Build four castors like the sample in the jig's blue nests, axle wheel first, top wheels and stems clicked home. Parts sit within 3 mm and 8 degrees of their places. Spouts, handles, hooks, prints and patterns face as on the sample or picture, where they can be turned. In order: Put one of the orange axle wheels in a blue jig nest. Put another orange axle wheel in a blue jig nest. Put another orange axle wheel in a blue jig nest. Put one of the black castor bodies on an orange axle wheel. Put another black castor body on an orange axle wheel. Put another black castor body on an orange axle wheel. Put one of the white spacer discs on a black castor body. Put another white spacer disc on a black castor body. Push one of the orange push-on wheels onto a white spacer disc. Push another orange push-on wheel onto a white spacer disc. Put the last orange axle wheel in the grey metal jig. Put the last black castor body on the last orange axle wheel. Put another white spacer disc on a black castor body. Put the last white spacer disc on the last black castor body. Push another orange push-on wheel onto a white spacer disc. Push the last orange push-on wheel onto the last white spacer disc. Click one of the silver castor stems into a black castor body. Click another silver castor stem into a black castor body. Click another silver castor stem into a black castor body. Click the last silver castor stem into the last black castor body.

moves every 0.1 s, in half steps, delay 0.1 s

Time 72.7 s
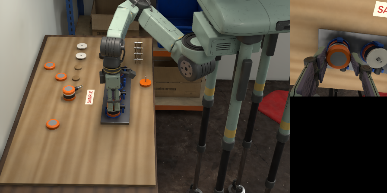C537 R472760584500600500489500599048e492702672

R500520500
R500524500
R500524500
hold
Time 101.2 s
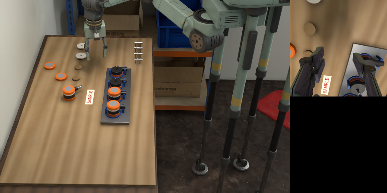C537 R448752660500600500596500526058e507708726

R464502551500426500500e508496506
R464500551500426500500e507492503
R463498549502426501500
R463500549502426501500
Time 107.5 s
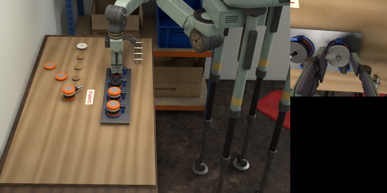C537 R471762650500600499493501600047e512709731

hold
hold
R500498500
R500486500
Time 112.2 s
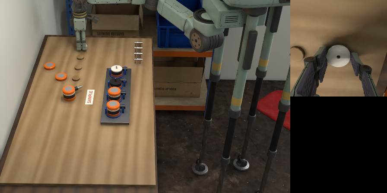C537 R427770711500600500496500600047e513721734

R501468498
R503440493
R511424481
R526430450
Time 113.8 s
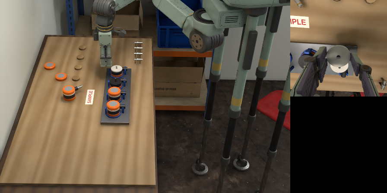C537 R462752646500600501493499600047e507706725

R546500413
R535500437
R520500463
R509500482
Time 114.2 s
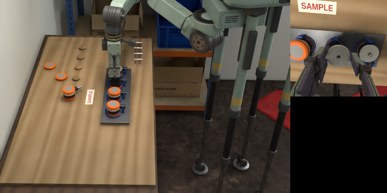C537 R471752629500600500493500600047e499702715

hold
hold
hold
hold
R500510500
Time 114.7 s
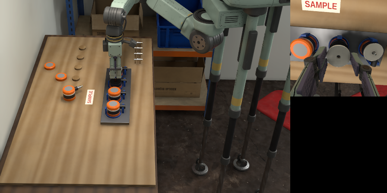C537 R471752628500600500493500600047e498702714

R502518501
R502522501
R500522500
R500524500
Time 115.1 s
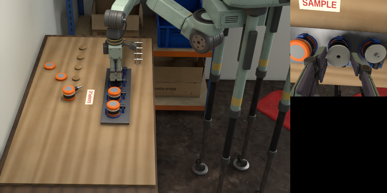C537 R472756628500600500493500600047e498704714

R500524500
R499522502
R500516500
R500510500
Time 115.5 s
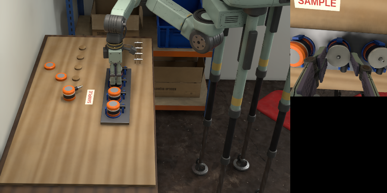C537 R472761628500600500493500600047e497706715

hold
hold
R500500500500500500510
hold
hold
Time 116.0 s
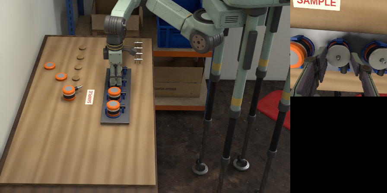C537 R472762628500600500493500600048e497706715

hold
R500496500
R500486500e504486497
R495472502
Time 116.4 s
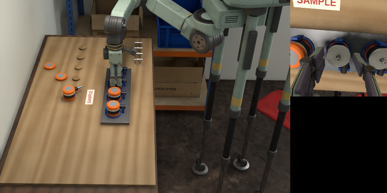C537 R472761628500600500493500600057e497706715

R473458514
R447456528
R417470542500502500500
R397488552500504500500
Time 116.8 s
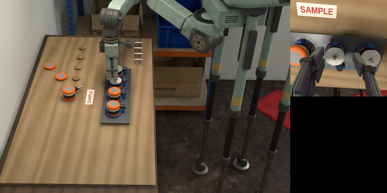C537 R466754631500600500493500600057e499703715

R387500559500506500500
R385502558
R386502556501504503500
R388502557501506503500
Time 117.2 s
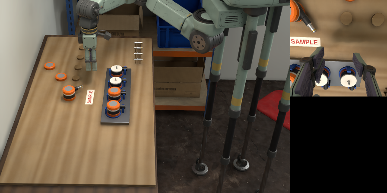C537 R443752643501600499496501600057e497706714

R385502560502506501500
R385502558502504501500
R386502556501504503500
R385504558503506504500
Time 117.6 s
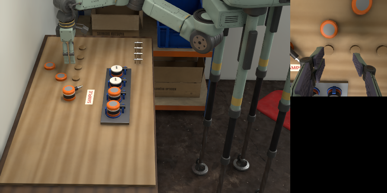C537 R419752655502600499500501600057e491708706

R398512551
R413524542501502503500
R442530528501502503500
R472530511
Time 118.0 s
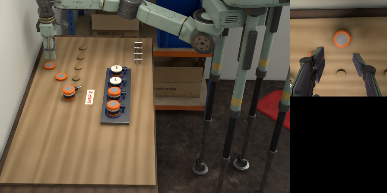C537 R398754667502600499503501600057e483711689

R490518502
R497506501
R500500500501500503500
R500500500
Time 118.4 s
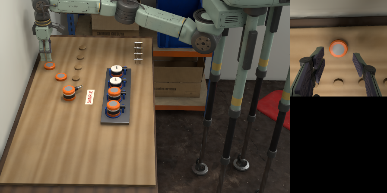C537 R394759668501600500503500600057e481713686

hold
R498502499
R501512498
R503528499
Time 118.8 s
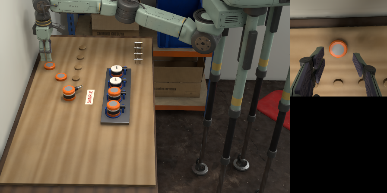C537 R394759668500600500503500600057e481713687

R503548499
R503560499
R503550499
R502532501
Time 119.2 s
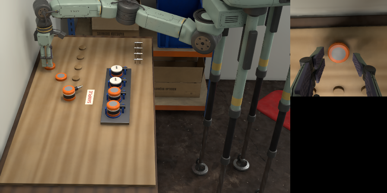C537 R395768668500600500503500600057e482718690

R500514500
hold
R500500500
R500500500500500500460
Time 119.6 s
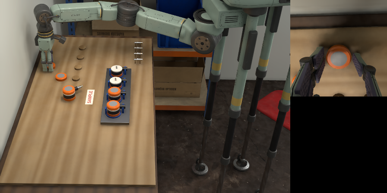C537 R395772668500600500503500600057e482720692

R500500500500500500460
R500500500500500500460
R500500500500500500460
R500500500500500500490
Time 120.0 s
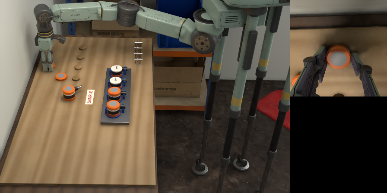C537 R395772668500600500503500600048e482720692

R500500500500500500490
R500500500500500500490
hold
hold
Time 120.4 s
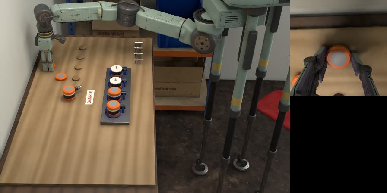C537 R395772668500600500503500600048e482720692

hold
R500486500
R500470500
R504442500
R512424497
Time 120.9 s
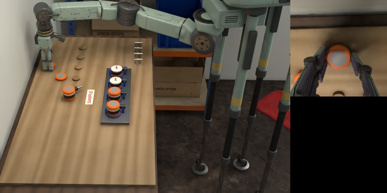C537 R395769668500600500503500600048e482718691

R537424491
R562436486
R584464483
R597486478
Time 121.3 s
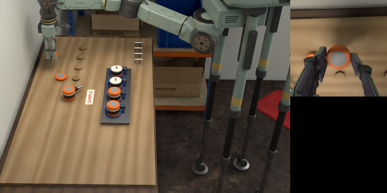C537 R402754666499600500503500600048e486710697

R602500478
R605502475
R605502475
R605502475
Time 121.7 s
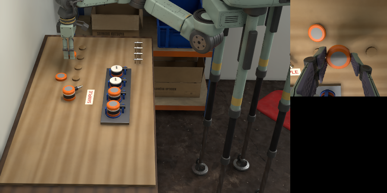C537 R423752661499600501503500600048e496708714

R604500477
R603500476
R603500474e536486531
R601500475
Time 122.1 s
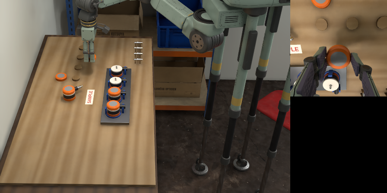C537 R445752656499600500503500600048e505706723

R597500478
R587502480
R565502485
R543502490
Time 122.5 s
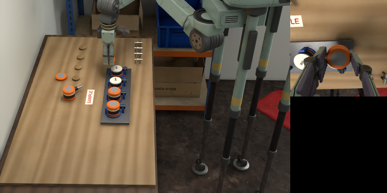C537 R466752652499600500503500600048e512704729

R519500493
hold
hold
hold
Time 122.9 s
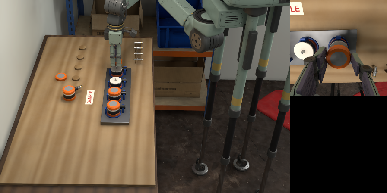C537 R471752650500600500503500600048e513703730

R500510500
R500520500
R500524500
R500522500
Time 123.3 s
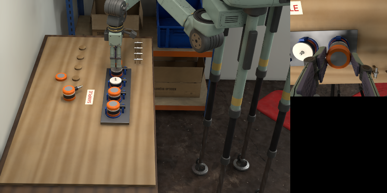C537 R471754650500600500503500600048e513704730

R500522500
R500520500
R500518500
R500516500
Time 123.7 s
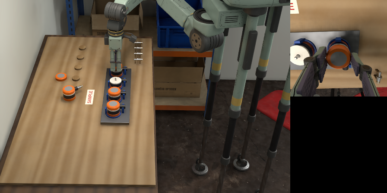C537 R471759650500600500503500600048e512707730

R500520500
R500524500
hold
hold
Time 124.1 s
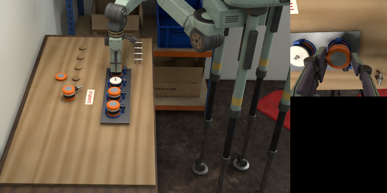C537 R471760650499600500503500600048e512707730

R502528501
R502530501
hold
hold
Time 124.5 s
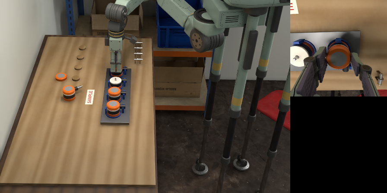C537 R471760650499600499503501600048e513707731

R500514500
R500502500502500496511
R500500500
hold
hold
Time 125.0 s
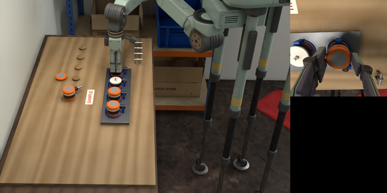C537 R471760650500600500503500600052e512707730

R502498501
R500488500
R496474500
R470466499
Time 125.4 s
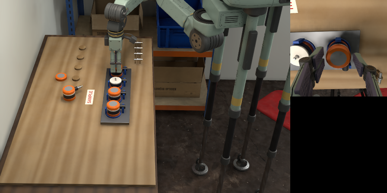C537 R471759650500600500503500600059e512707730

R442466496
R418478496
R405492494
R396500494
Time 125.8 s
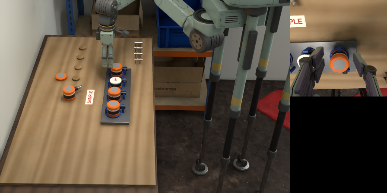C537 R461752650501600500503500600059e508705726

R396502494
R396502494
R396500494
R396502494
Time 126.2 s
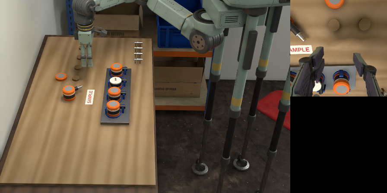C537 R439752649501600500503500600059e498706715

R398504495
R405514494
R418524496
R448530497
